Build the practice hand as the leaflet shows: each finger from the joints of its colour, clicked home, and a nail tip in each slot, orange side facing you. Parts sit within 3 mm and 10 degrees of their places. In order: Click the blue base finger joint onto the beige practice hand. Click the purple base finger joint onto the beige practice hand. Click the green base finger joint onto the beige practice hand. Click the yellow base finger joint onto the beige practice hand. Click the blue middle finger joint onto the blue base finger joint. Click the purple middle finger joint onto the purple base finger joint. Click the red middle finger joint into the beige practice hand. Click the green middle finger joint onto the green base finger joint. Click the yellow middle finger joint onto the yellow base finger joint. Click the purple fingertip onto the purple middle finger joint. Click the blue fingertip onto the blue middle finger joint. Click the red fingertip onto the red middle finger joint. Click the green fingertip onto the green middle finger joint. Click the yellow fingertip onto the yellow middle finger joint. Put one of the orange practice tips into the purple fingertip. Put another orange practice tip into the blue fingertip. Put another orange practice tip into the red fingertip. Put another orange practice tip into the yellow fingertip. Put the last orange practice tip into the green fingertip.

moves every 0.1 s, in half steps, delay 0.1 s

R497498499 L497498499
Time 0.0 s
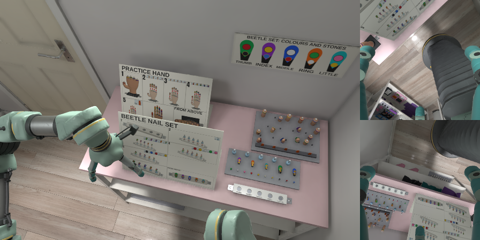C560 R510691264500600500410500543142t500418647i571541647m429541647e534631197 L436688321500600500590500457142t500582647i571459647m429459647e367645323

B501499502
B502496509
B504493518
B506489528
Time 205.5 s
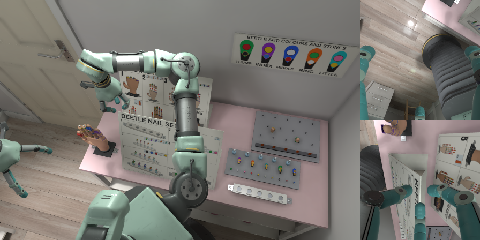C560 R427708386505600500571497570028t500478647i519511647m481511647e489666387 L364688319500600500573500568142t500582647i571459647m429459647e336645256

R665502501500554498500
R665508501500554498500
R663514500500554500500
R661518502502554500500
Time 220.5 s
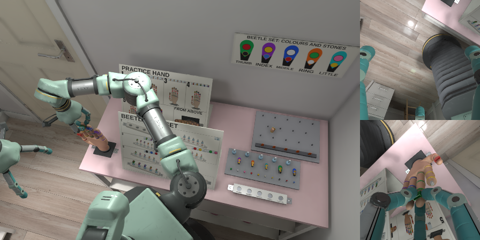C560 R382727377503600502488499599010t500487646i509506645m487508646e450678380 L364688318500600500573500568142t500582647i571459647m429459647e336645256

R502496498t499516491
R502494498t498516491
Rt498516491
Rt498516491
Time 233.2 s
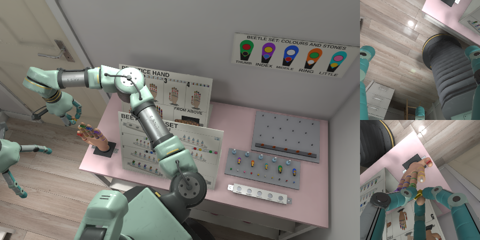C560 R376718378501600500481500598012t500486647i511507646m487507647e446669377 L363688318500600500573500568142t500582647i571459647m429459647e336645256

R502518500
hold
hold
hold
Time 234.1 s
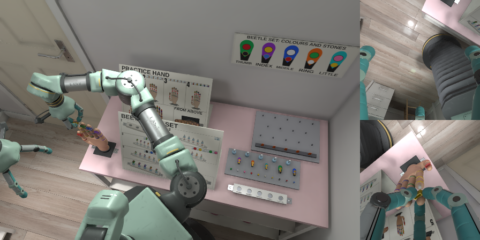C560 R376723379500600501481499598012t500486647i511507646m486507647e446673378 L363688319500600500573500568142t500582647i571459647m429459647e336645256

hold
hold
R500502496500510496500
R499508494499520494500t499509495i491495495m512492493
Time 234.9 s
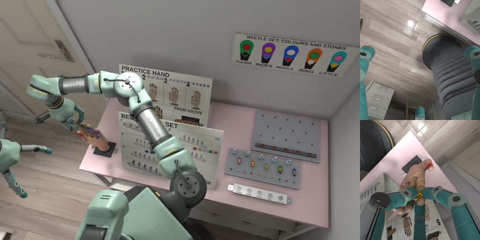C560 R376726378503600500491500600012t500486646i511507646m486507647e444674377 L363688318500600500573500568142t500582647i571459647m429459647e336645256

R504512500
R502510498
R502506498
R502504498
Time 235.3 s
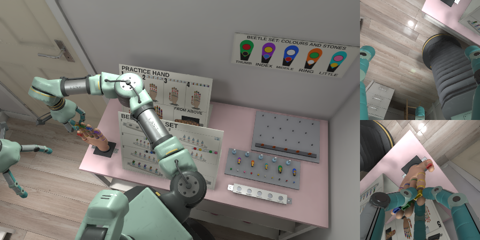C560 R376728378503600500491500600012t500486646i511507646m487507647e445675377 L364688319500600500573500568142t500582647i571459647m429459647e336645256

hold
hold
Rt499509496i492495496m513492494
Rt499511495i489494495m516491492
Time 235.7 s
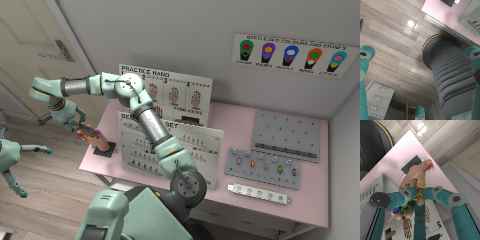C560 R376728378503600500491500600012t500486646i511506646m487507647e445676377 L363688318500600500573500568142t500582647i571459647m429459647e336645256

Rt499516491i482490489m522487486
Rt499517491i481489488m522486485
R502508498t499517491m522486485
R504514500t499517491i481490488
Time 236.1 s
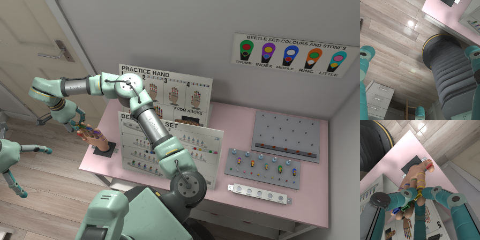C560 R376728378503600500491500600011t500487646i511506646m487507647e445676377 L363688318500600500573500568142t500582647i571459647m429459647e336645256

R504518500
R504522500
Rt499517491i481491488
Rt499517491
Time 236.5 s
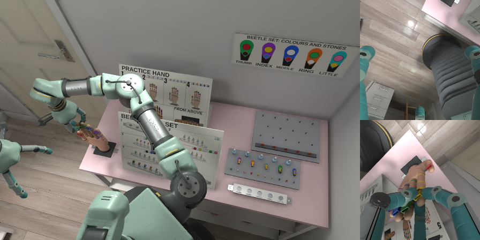C560 R376730378502600500491500600011t500487646i510506646m487507646e445676378 L364688318500600500573500568142t500582647i571459647m429459647e336645256

R502502500t499517491
R502494498t499517491
R502494498t499517491
Rt499517491
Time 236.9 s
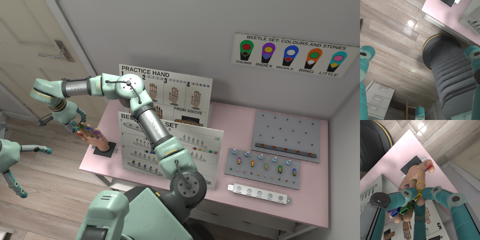C560 R376730378503600500491500600011t500487646i510506646m487507647e445677378 L363688319500600500573500568142t500582647i571459647m429459647e336645256

R504494498t499517491i482491489
Rt499517491
Rt499517491
Rt499513494i486493492m517489490
Rt500504498i495498498m506496497
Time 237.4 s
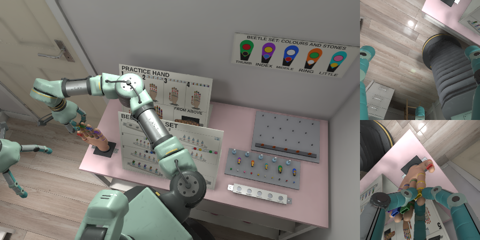C560 R376730378503600500491500600011t500487646i511506646m487507647e445676378 L363688319500600500573500568142t500582647i571459647m429459647e336645256

Rt500499500i501500500m499500500
Rt500498500i502501500m498501500
Rt500497499i502501499m498501499
Rt500496499i503502499m497502499
R502498498t500494500i506503500m496502500
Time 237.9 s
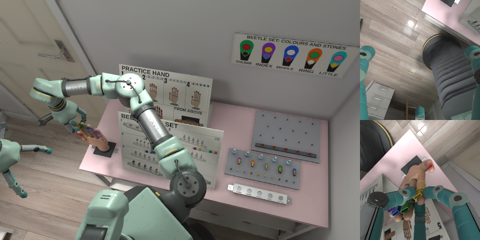C560 R376729378503600500491500600017t500484646i513507646m484509647e445676378 L363688318500600500573500568142t500582647i571459647m429459647e336645256

Ri505503501m497502500
hold
hold
R502494498i501501500
R502478498e493496495
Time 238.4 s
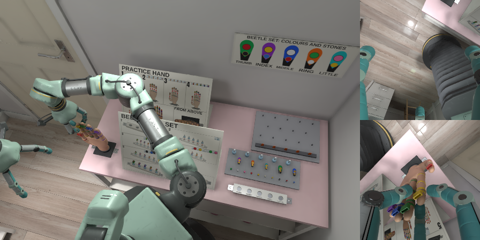C560 R376729378503600500491500600027t500478646i518510647m481511647e445676378 L363688319500600500573500568142t500582647i571459647m429459647e336645256

R500458502e491482491
R499442510e487470487
R502436518500504500500
R528438522500508502500
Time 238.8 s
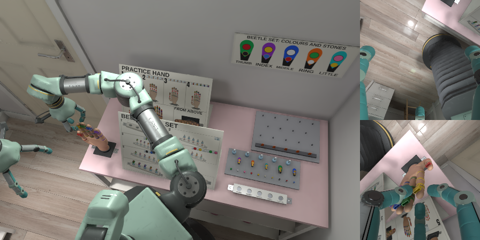C560 R376724379503600500491500600028t500478646i519511647m481511647e444674377 L363688319500600500573500568142t500582647i571459647m429459647e336645256

R562442519502512502500
R606442515502516504500
R637440510500518504500
R655444508500520504500
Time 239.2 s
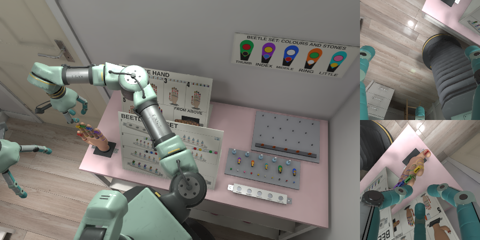C560 R383714382502600501497499600028t500478646i519511647m481511647e452667380 L363688318500600500573500568142t500582647i571459647m429459647e336645256

R663454506500520502500e650496537
R665466503500520502500e651502527
R667474503500518502500e654508516
R667484505498518502500
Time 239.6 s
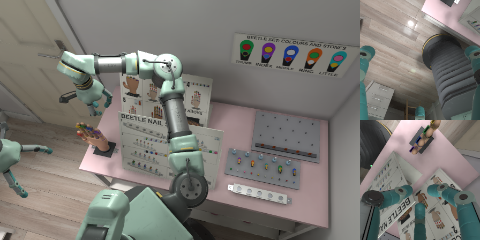C560 R410706384499600501509499600028t500478646i519511647m481511647e479665387 L364688319500600500573500568142t500582647i571459647m429459647e336645256

R669490503498520502500
R669498503498520502500
R669504503500520502500
R667512503500520502500
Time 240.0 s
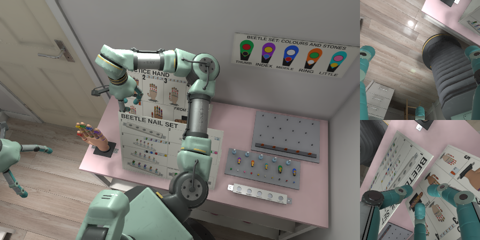C560 R439704385497600501520499598028t500478646i519511647m481511647e507668386 L364688319500600500573500568142t500582647i571459647m429459647e336645256

R665518503500520502500
R663524504498518502500
R661530502498518502500
R659538502498518502500
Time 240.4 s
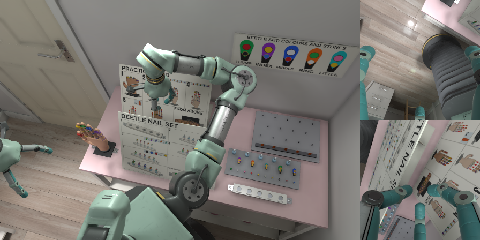C560 R467708386495600502531500595028t500478646i519511647m481511647e535675377 L364688319500600500573500568142t500582647i571459647m429459647e336645256

R659546502500520502500
R657550502500520502500
R657552502500520504500e601560389
R655556500498518504500e595534375
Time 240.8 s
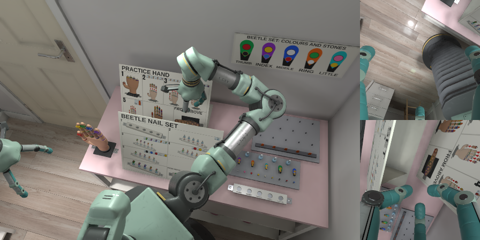C560 R494715387493600502541501591028t500478646i519511647m481511647e556689362 L364688319500600500573500568142t500582647i571459647m429459647e336645256

R654558496498520502500e588510366
R650562489500520502500
R645568483500520502500
R638576476500518502500
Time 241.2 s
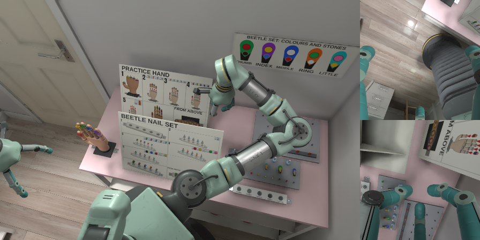C560 R520726387490600502551503586028t500478646i519511647m481511647e572694339 L364688319500600500573500568142t500582647i571459647m429459647e336645256

R634584468500518502500e532538389
R629590460500518504500e525538391
R624596453500520504500e519532392
R620602449498518504500e513520400
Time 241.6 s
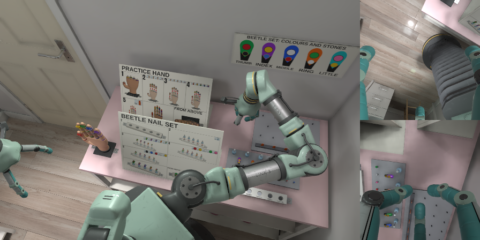C560 R544740382488599503560505580028t500478646i519511647m481511647e579699318 L364688319500600500573500568142t500582647i571459647m429459647e336645256

R612604448498516502500e508512413
R598604453500512502500e504502435
R581598463500508500500e504490451
R552582475e502488478
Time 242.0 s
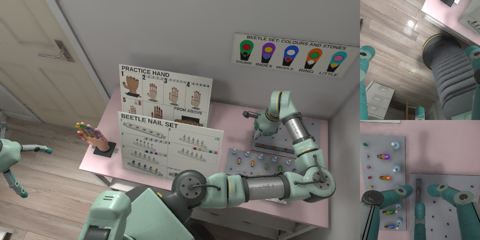C560 R563758374486599503568507573028t500478646i519511647m481511647e580702303 L364688319500600500573500568142t500582647i571459647m429459647e336645256

R527566486e502488496
R507538493
hold
hold
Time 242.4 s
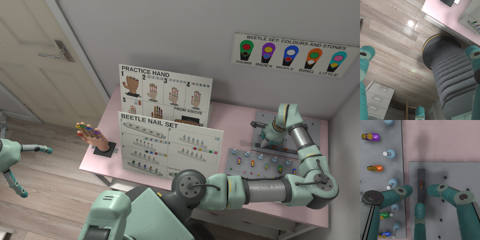C560 R570771371486599503569507572028t500478646i519511647m481511647e581700300 L364688319500600500573500568142t500582647i571459647m429459647e336645256

R500498498
hold
Rt500504500i496498500m504498500
R500504502502502500500
R500512502t500504500i496498500m504497500e501496506
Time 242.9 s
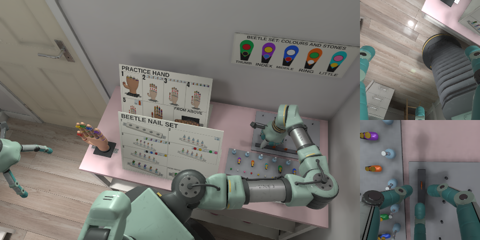C560 R570772371486599503569507572026t500479646i518510647m482511647e581700300 L364688319500600500573500568142t500582647i571459647m429459647e336645256

R500520502t500501500i498499499m502499499e499500514
R500524500t500504498i494496497m506496497e499498514
R500526498t500501500i499499500m502499500
R500524498t500503499i496498499m504498499
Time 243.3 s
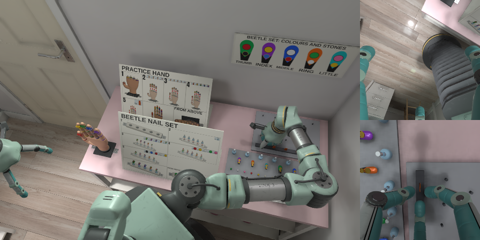C560 R570775372487599504569507572014t500484645i513507645m487507645e580700301 L364688319500600500573500568142t500582647i571459647m429459647e336645256

R500516496t500504498i494497497m506497497
Rt500500501i501501501m499501501
Rt500500501i500500501m501500500
Rt500502500i497498499m503498499
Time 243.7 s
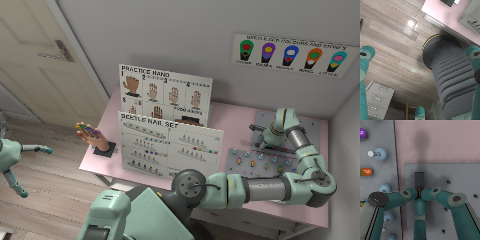C560 R570778372487599504570507572007t500487645i509505644m491505644e580701302 L364688319500600500573500568142t500582647i571459647m429459647e336645256

Rt500499501i502501502m497501502
Ri503502502m496502502
hold
hold
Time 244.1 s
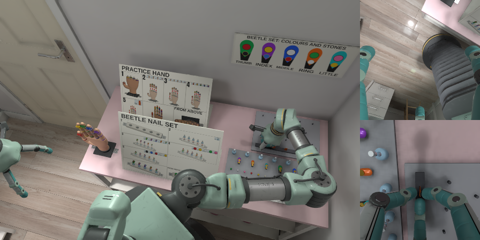C560 R570778372487599504570507572012t500485647i512507647m488507646e580701301 L364688319500600500573500568142t500582647i571459647m429459647e336645256

R498496496
Ri501500500
hold
hold
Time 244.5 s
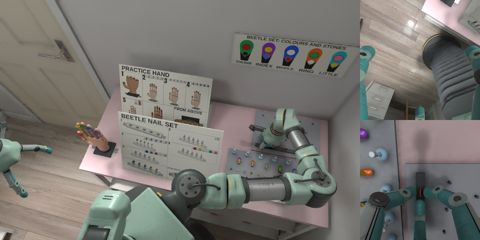C560 R570778372487599504570507572015t500485647i513507647m487507647e580701301 L364688319500600500573500568142t500582647i571459647m429459647e336645256

Rt500505500i496498500m504498500
Ri495497500
Rt500506500i495497500m505497500
Rt500506500i495497500m505497500
Rt500506500i495497500m505497500
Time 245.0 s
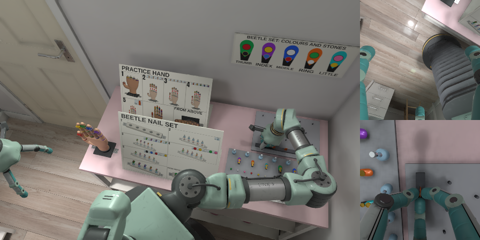C560 R570778372487599504570507572004t500490647i509505647m491505647e580701301 L364688319500600500573500568142t500582647i571459647m429459647e336645256

Rt500500499i499499499m505497499
Rt500504497i494496496m504498497
Rt500507495i490494493m508495494
R500494498t500507497i492495495m505497496
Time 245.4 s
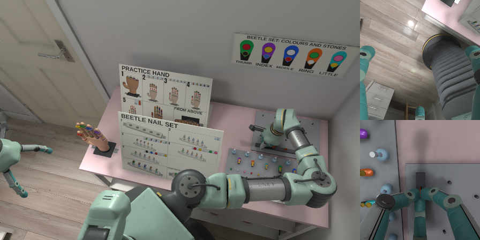C560 R570778372487599504570507572000t500492647i507504647m494503646e580701301 L364688319500600500573500568142t500582647i571459647m429459647e336645256

R500476498t500505498i494496497m504498498
R498454498
R488428501m504497497
R475408508i494495496e505454506
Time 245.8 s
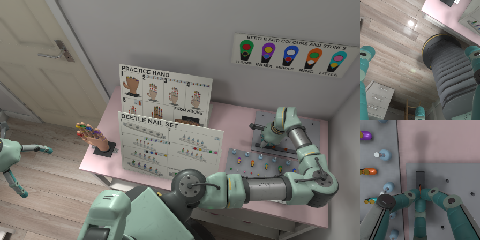C560 R569774372487599504570507572000t500492647i507504647m494504646e581699301 L364688319500600500573500568142t500582647i571459647m429459647e336645256

R449394519e502454522
R428388528e501458532
R407382536t500506497i493495496m506496497e496458551 Le500496502
R393386542t500507496i493494495m506496496e494462565
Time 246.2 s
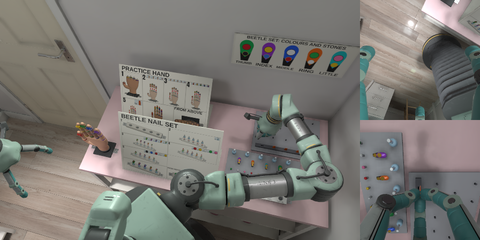C560 R561756375487599504570506572000t500492647i507504647m494504646e581691303 L364688319500600500573500568142t500582647i571459647m429459647e336645256

R383390540502500500500i492494495m507496496e489468577
R377394537e485470584
R372400529e480474590
R369404522t500507497e476480594
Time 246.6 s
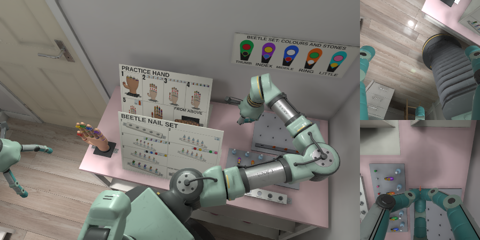C560 R541738383487599505570505572000t500492646i507504647m495504646e580685315 L364688319500600500573500568142t500582647i571459647m429459647e336645256

R365412512502500502500e467490603
R360418504
R355426495502500500500
R350430487502500500500
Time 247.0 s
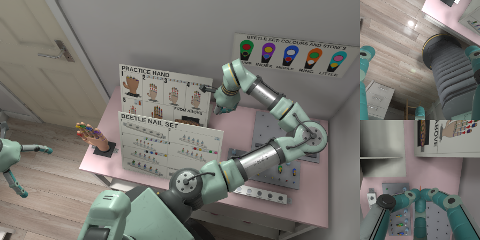C560 R518724386487599506570505572000t500492647i507504647m495504646e575682331 L364688319500600500573500568142t500582647i571459647m429459647e336645256

R348432481
R345434478
R345438478502500502500
R343442476e339524651
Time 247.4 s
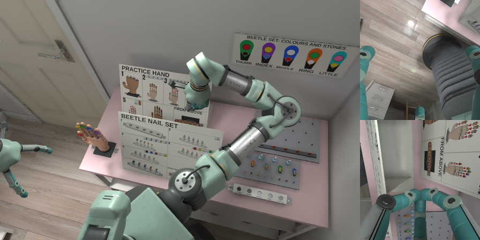C560 R492712383488599507570504572000t500492647i507504647m495504646e562683355 L364688319500600500573500568142t500582647i571459647m429459647e336645256

R341448476e329500632 Le500498504
R339452474t500506497i494494496m505496496e329470606
R337460474502498500500t500505497i496495497m504496497e338446579
R337468474m504497498e343438558
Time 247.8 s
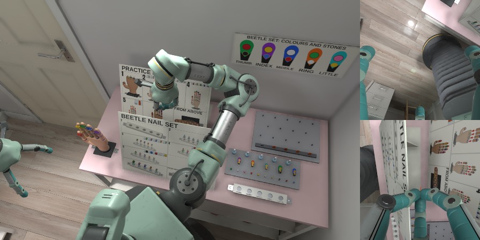C560 R465704380487599508570504571000t500492647i507504647m495504645e535684378 L364688319500600500573500568142t500582647i571459647m429459647e336645256

R337476474504500500500t500506497i495495496m505497497e337446545
R337484474t500507497i494494496m506496497
R335494474502500500500i493494495m507496496e333468521
R335500476e340474508
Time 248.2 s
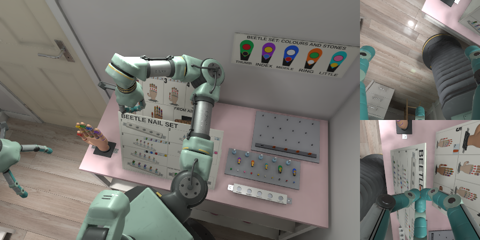C560 R433701376489599509570502572000t500492647i507504647m495504646e500673388 L364688319500600500573500568142t500582647i571459647m429459647e336645256

R339510476
R347520477502500502500
R370534479
R396550483504500502500
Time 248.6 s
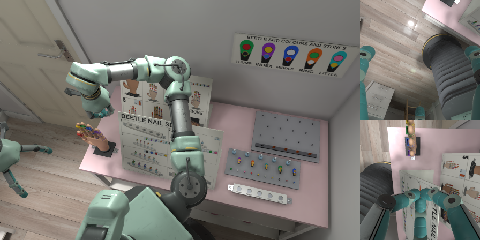C560 R409703373489599509570501572000t500492647i507504647m495504646e481670388 L363688319500600500573500568142t500582647i571459647m429459647e336645256

R425578489
R447598493e450578498
R469598495t500506497i495495497m505496497e474578502
R488578497t500505497i496495497m504497497e490564503
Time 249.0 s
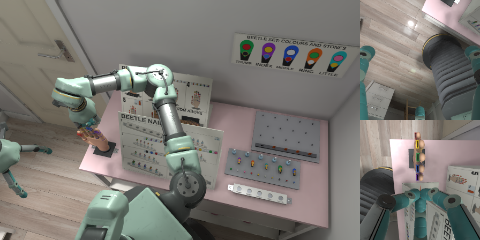C560 R396716372489599511570500572000t500492647i507504647m495504646e467677387 L363688318500600500573500568142t500582647i571459647m429459647e336645256

R498546498e498540502
Rm504497498e502520502
hold
hold
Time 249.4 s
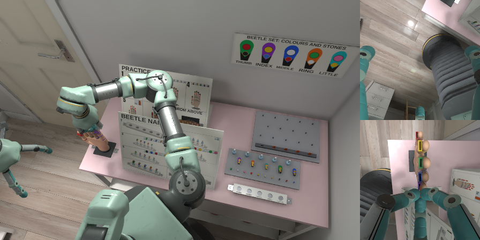C560 R395724372488599511570500572000t500492647i507504647m495504646e465685387 L364688319500600500573500568142t500582647i571459647m429459647e336644256

hold
R502502500492502499500
R502508502484504497500
R502512502484504497500
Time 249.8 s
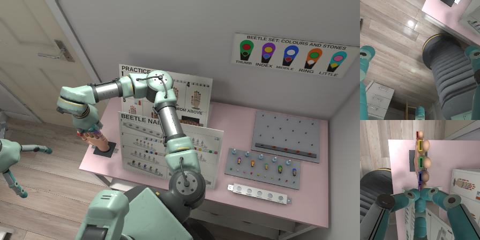C560 R395725372489599509570502571000t500492647i507504647m495504646e466686387 L363688319500600500573500568142t500582647i571459647m429459647e336645256

R502510502
R502506500
hold
hold
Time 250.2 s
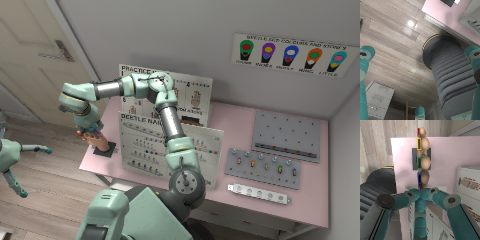C560 R395727372490599503571505570000t500492647i507504647m495504646e466688387 L364688319500600500573500568142t500582647i571459647m429459647e336645256

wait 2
R502500498
R504502498
R504504496
R504504496
